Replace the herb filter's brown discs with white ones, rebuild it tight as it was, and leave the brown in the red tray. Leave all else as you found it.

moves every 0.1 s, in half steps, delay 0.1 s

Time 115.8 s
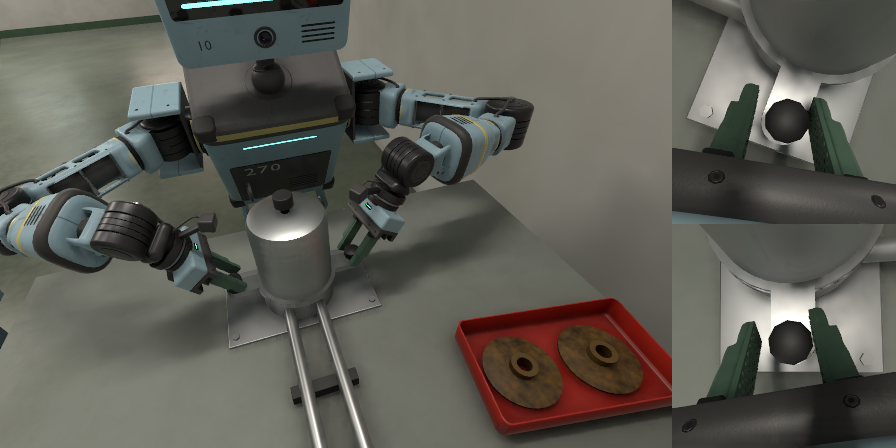C541 R446624352552582525545499411039e348592366 L505624368449582474455500589039e593585431

R496500475 L507500522e511494522
R537500500 L463500500e488494474
R560502523 L441500475
R542500529 L457500470
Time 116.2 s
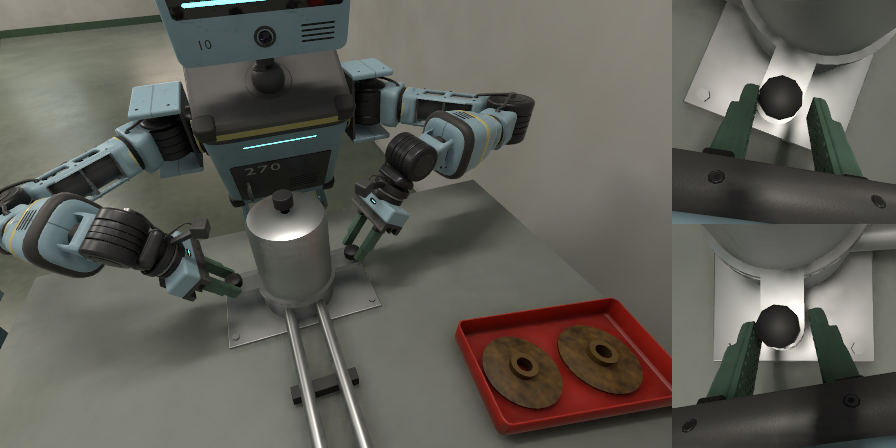C541 R451624352551582527546501411039e352593363 L500624368450582473454501589038e591584427

R504500522 L495500476
R463500500 L537500500
R442500476 L561500524
R460500470 L544500529
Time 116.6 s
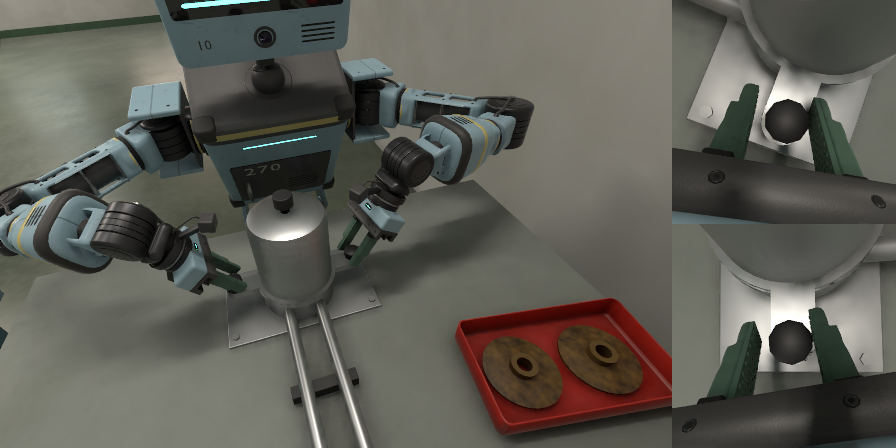C541 R446624352552582525545499411039e348593366 L505624368449582475455499589039e593585431

R498500477 L505500524
R537502500e529496478 L463502500
R560502523e540494473 L441502475e467492440
R540502527 L457502470e474494452
